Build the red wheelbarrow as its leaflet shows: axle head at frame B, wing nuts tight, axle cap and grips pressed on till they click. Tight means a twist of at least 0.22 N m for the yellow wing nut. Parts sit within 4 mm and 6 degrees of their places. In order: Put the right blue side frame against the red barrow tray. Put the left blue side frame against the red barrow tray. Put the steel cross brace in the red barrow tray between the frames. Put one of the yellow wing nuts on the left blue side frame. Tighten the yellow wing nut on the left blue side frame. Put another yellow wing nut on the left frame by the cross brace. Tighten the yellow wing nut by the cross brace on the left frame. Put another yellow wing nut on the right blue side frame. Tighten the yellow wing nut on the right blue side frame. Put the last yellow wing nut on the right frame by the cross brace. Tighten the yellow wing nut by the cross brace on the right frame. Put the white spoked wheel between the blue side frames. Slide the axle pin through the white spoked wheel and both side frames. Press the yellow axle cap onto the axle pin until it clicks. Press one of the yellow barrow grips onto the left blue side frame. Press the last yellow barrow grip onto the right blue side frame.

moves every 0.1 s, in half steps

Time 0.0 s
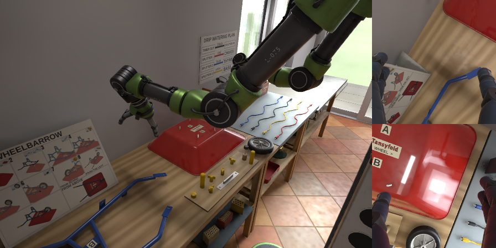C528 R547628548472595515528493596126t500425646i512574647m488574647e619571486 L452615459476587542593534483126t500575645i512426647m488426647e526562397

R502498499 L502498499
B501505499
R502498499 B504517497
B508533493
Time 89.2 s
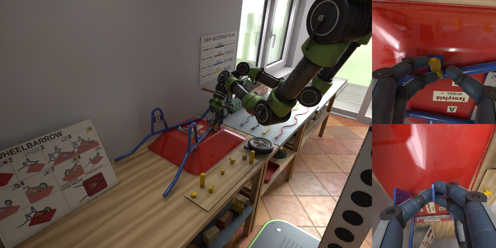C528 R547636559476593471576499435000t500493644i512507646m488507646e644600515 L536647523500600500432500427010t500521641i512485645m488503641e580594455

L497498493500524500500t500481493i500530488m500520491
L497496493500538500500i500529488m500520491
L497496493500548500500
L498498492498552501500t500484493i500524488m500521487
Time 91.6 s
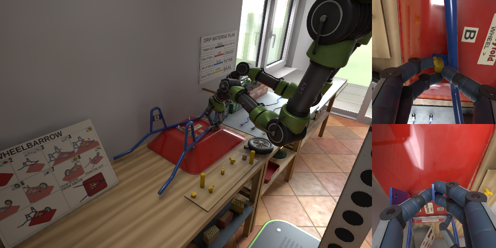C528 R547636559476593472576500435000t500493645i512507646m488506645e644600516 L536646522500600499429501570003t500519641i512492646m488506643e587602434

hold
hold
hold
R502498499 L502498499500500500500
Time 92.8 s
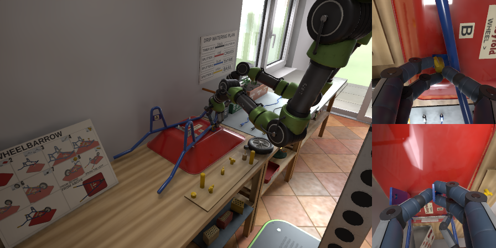C528 R547636560476593472576500435000t500493644i512507646m488506645e644600516 L536646522500600499437501578005t500521642i512491646m488506643e587602433

Lt500502500i500498500m500498500
R501498497 Lt500503500i500497500m500497500
Lt500505501i500493500m500492501
Lt500509502i500487499m500479502
Lt500508503i500490500m500477503
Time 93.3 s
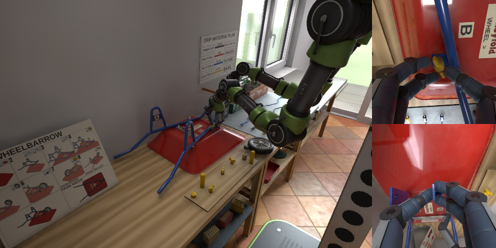C528 R547636560476593471576500435000t500493644i512507646m488506645e644600516 L536646522500600499438501578018t500526643i512485646m488498644e587602433

Lt500503502
Lt500498502m500490502
Lt500495501m500495501
Lt500494500
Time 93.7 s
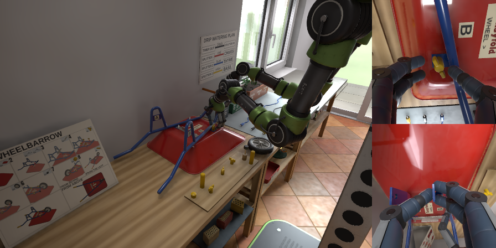C528 R547636560476593471576500435000t500493644i512507646m488506645e644600516 L536646522500600499438501578032t500528645i512478646m488480646e587602433

Lt500494500
hold
hold
hold
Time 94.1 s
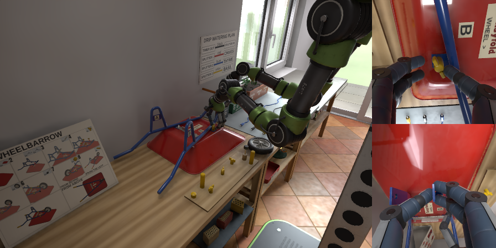C528 R547636559476593471576500435000t500493644i512507646m488506645e644600516 L536646522500600499438501578027t500523645i512478646m488479647e587602433

L499500498500490500500
L497500499500478500500
L496500502500464500500
L495498503501456502500
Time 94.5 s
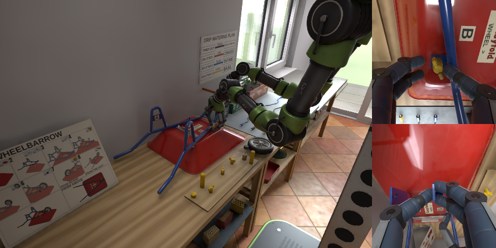C528 R547636559476593471576500435000t500493644i512507646m488506645e644600516 L535647522500600499429501570027t500523645i512478646m488479647e587602434

L495498503501450502500
L495498503501448502500
L495498503502452499500
L495498503502458499500
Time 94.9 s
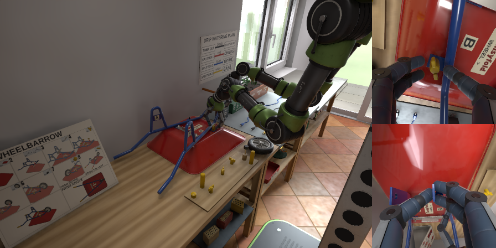C528 R547636559476593471576500435000t500493644i512507646m488506645e644600516 L534646523500600500413500549027t500523645i512478646m488479647e586601436

L496498502500472500500
hold
hold
hold
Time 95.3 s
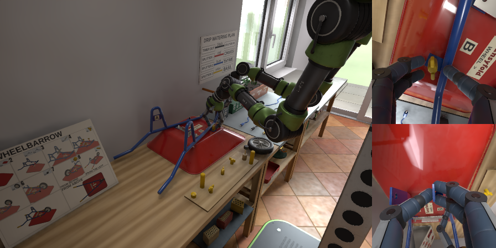C528 R547636559476593471576500435000t500493644i512507646m488506645e644600516 L534646523500600500409500541027t500523645i512478646m488479647e586601438

hold
Lt500496500i500504500m500504500
Lt500495500i500505500m500505500
Lm500505500
Lt500495500i500505500m500505500
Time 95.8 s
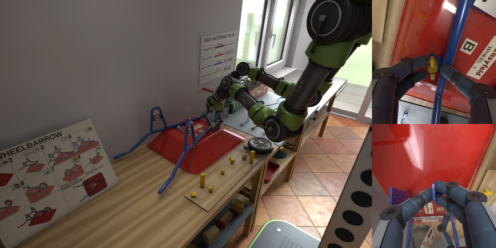C528 R547636559476593471576500435000t500493644i512507646m488506645e644600516 L534646523500600500409500541018t500518645i512483647m488483647e586601438

Lt500495500i500505500m500505500
Lt500495500i500505500m500505500
L501500497t500495500i500505500m500505500
Lt500495500i500502500m500505500
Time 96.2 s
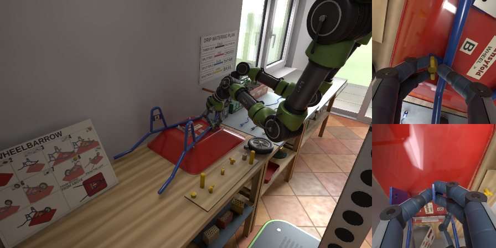C528 R547636559476593471576500435000t500493644i512507646m488506645e644600516 L534646523500600500409500541008t500513646i512487647m488489647e586601438

Lt500500501i500500499m500505500
Lt500499499i500502499m500501499
Lt500487494i500512496m500510496
Lt500475486i500521491m500518490
Lt500469480i500526487m500525486
hold
Lt500471482m500524487
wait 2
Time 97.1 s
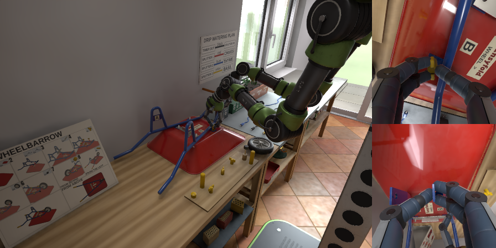C528 R547636559476593471576500435000t500493644i512507646m488506645e644600516 L534647523500600500409500541003t500510644i512488646m488491646e586601438

L501498497501512502500
L501498497501524502500
L501498497501534502500
L501498497500538500500
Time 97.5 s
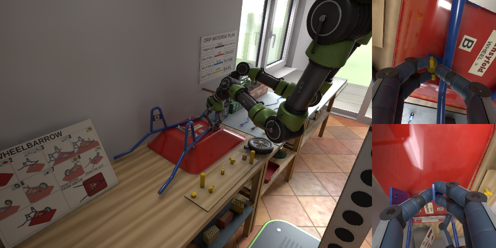C528 R547636559476593471576500435000t500493644i512507646m488506645e644600516 L534647523500600500414500551003t500510644i512487646m488492646e586601437

L501498497502538499500
L501498497502538499500i500528486m500522488
L501498497500532500500
L501498497501526502500
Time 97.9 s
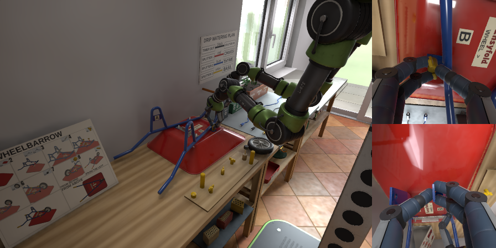C528 R547636559476593471576500435000t500493644i512507646m488506645e644600516 L534647524500600500424500565004t500510644i512485647m488494646e586601436

L501498497501520502500i500530484m500519489
L500498496501518502500
L501498497500496500500
hold
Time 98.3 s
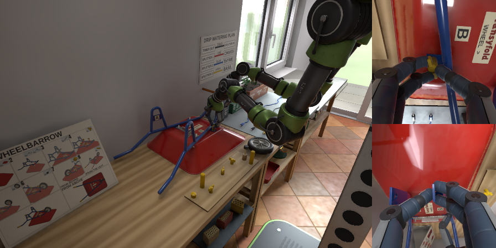C528 R547636559476593471576500435000t500493644i512507646m488506645e644600516 L534646524500600500428500570003t500510644i512485647m488494645e586602435

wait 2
R501498497
Lt500482491i500520492m500511495
Lt500497499i500504499m500502499
Lt500501500i500499500m500499500
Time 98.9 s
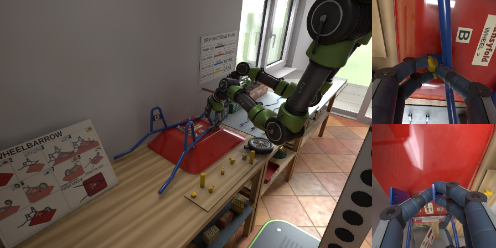C528 R547636559476593471576500435000t500493644i512507646m488506645e644600516 L534646524500600500425500566005t500511644i512485647m488494646e586601436

Lt500502500i500498500m500498500
Lt500503500i500497500m500497500
Lt500506500i500494500m500491500
Lt500510500i500492499m500485500
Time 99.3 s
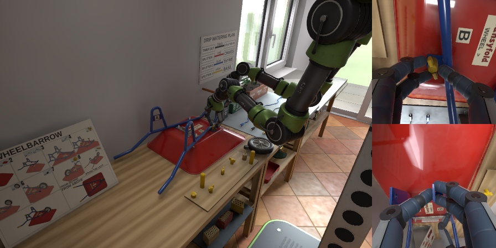C528 R547636559476593471576500435000t500493644i512507646m488506645e644600516 L534647524500600499426500567015t500516645i512480647m488488646e586602435

Li500496499
Lt500505501i500500499m500492501
Lm500498501
hold
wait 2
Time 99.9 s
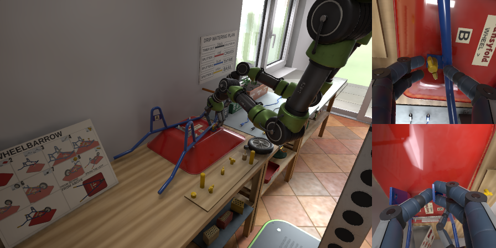C528 R547636559476593471576500435000t500493644i512507646m488506645e644600516 L534646524500600500426500567028t500523646i512478646m488478647e586602435

L500482500
Rm500476486 L500464500
L499444503
L502436499502496499500
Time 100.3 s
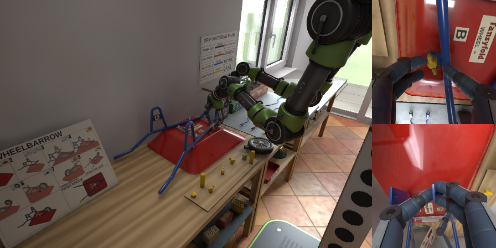C528 R547636559476593471576500435000t500493644i512507646m488506645e644600516 L534643524500600500426500567027t500523646i512478646m488479647e586601436

L511436481509480496500
L523448456516462492500
L528470420519442493500
L529490393519430493500
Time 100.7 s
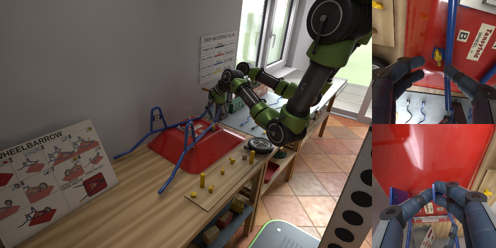C528 R547636559476593471576500435000t500493644i512507646m488506645e644600516 L536634519502600506416498554027t500523646i512478646m488479647e588602432

L525508375513422496500
L523518367512418497500
L523524367508416498500
L524528369507416501500
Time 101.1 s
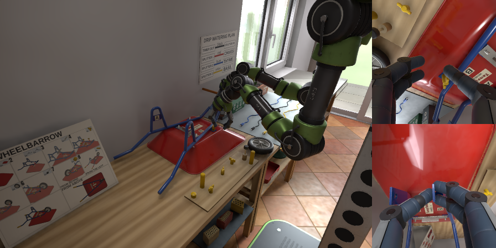C528 R547636559476593471576500435000t500493644i512507646m488506645e644600516 L539635503501599514402498520027t500523646i512478646m488479647e596604416

L525532375507416505500
L526536383508416507500
L530544397510418511500
L537552416512420512500
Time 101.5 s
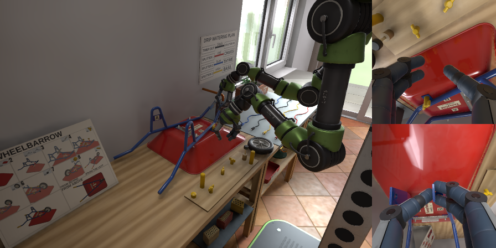C528 R547636559476593471576500435000t500493644i512507646m488506645e644600516 L543641484492598517403496475027t500523646i512478646m488479647e603603401

L548564448516428510500
L558574477520438508500
L563576506520452506500
L562572519520466504500
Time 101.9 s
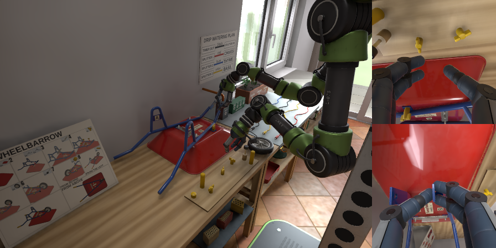C528 R547636559476593472576500435000t500493644i512507646m488506645e644600516 L551652476478595521422496438027t500523646i512478646m488479647e603601393

L549552519517476503500
L534534510514482502500
L519516502510488502500
hold
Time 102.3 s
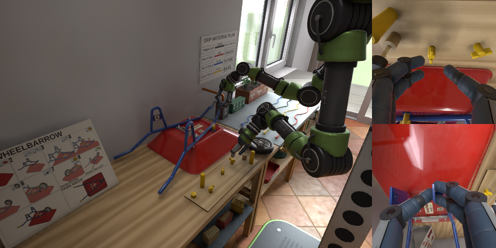C528 R547636559476593471576500435000t500493644i512507646m488506645e644600516 L557659479474593526430500429027t500523646i512478646m488479647e601601392

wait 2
L502500499
hold
L502502499
L498516505500498500500
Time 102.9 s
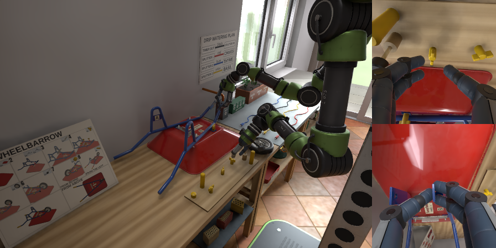C528 R547636559476593471576500435000t500493644i512507646m488506645e644600516 L558660479473593526430500428027t500523646i512478646m488479647e601601392

L495532509500496500500
L491546513
L489552514
L488550512500498500500
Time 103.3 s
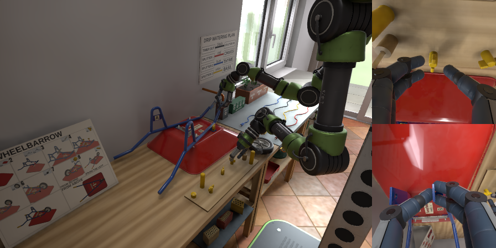C528 R547636559476593471576500435000t500493644i512507646m488506645e644600516 L557665480473593526432500427027t500523646i512478646m488479647e600602395

L490542511
L492528506
hold
hold
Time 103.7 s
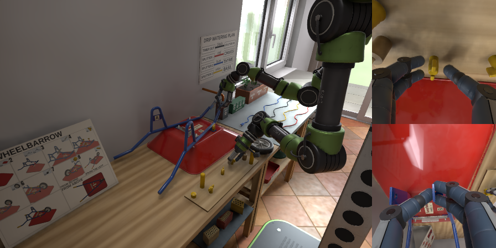C528 R547636559476593471576500435000t500493644i512507646m488506645e644600516 L555671482473593526432500427027t500523646i512478646m488479647e600603398

hold
hold
Lt500495500i500504500m500504500
Lt500494500m500505500
Li500504500m500505500
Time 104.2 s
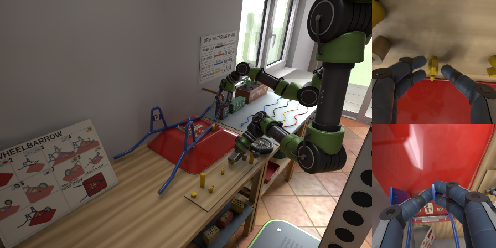C528 R547636559476593471576500435000t500493644i512507646m488506645e644600516 L555671482473593526432500427020t500518646i512481646m488482647e600603398

Lt500494500i500504500m500505500
Lt500494500i500504500m500505500
Lt500494500i500504500m500505500
Lt500494500i500504500m500505500
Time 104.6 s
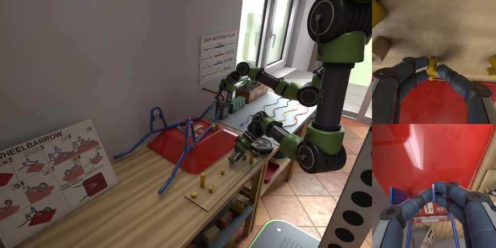C528 R547636559476593471576500435000t500493644i512507646m488506645e644600516 L555671482473593526432500427009t500512646i512485646m488487647e600603398

Lt500497500i500504500m500502500
Lt500498499i500501500
Lt500492496i500505498m500506497
Lt500486493i500509496m500511495
Lt500483492i500512495m500513495
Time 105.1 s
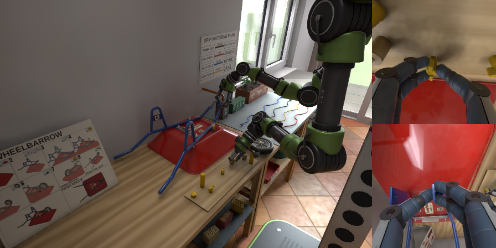C528 R547636559476593471576500435000t500493644i512507646m488506645e644600516 L555671482473593525432500427006t500510645i512486647m488488646e600603398

Lm500512495
Lt500485493i500512495
Lm500513495
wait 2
L502482499
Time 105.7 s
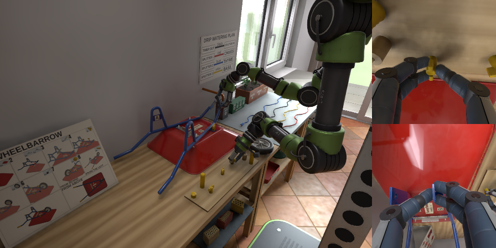C528 R547636559476593471576500435000t500493644i512507646m488506645e644600516 L555671482473593526432500427005t500510645i512486646m488488646e600603398

L500464500
L498444501
L489434501498496501500
L466424499495490504500
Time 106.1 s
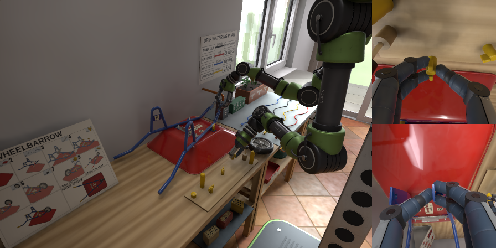C528 R547636559476593471576500435000t500493644i512507646m488506645e644600516 L554663482472593525432500426005t500510645i512486646m488488646e600602397

L439418498494482510500
L410414501493476514500
L391414508494472516500
L382416527498474514500
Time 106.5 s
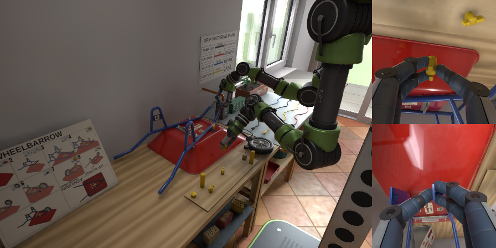C528 R547636559476593471576500435000t500493644i512507646m488506645e644600516 L540650483464591518442494419005t500510645i512487646m488488646e600604404

L383420552501480511500
L392430580504486505500
L402438600507488497500
L409448606508480489500
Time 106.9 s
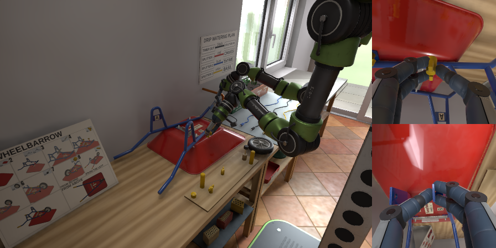C528 R547636559476593472576500435000t500493644i512507646m488506645e644600516 L525641493461590517449494414005t500510645i512486646m488488646e593604422

L414458594508472485500
L430486567506470488500
L449514538503474492500
L472536516502484495500
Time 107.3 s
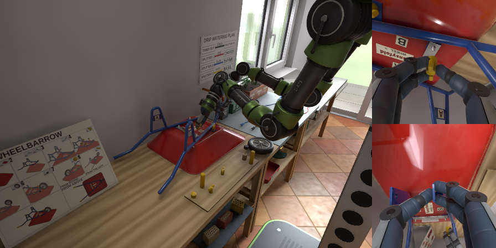C528 R547636559476593471576500435000t500493644i512507646m488506645e644600516 L513638506465593514463499407005t500510645i512486646m488488646e583600440

L488540503
L497530499
hold
hold
